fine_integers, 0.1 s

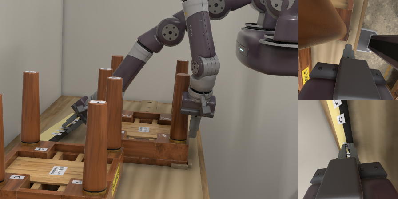R 682 -240 891, 70 -23 -68, -68 10 -73, 14. L 260 -13 973, 6 -31 -95, -100 0 -7, 0. Base. Camera 328 1412 1391, 5 -97 -22, -100 -6 6
68243,-23995,89101,-16077,19697,-9425,1400,25988,-1280,97315,20659,-20912,3992,0,0,0,0

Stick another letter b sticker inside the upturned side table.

68488,-24065,89346,-16078,19685,-9423,1400,25977,-1273,97311,20657,-20912,3991,0,-10,-17,-1
